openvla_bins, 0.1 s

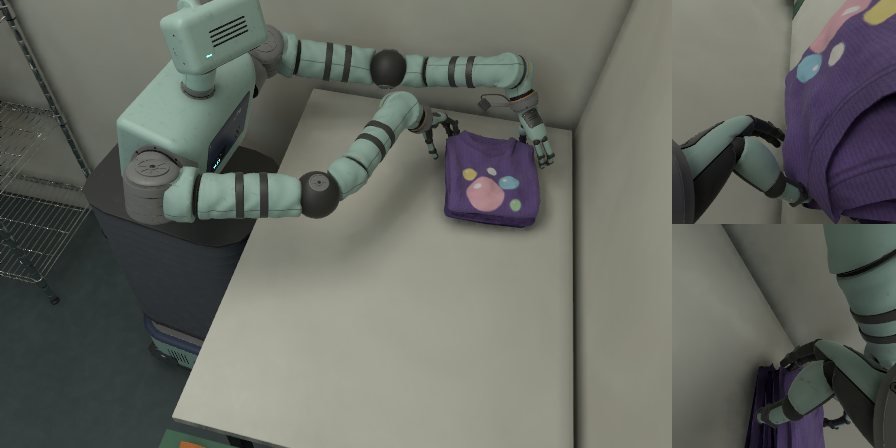R 260 -191 1378, 41 70 58, 62 -68 38, 61, tips 12 3 105, 18 76 106, 3 76 105. L 465 -167 1344, 27 57 77, -39 -67 63, 68, tips 12 1 104, 18 -79 105, 3 -79 105. Base. Camera 1018, 0 -62 -79

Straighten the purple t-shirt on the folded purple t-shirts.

128 129 127 128 128 128 192 128 128 128 128 128 128 128 128 128 128 129 127 128 128 128 215 128 128 128 128 128 128 128 128 128 128 128 128
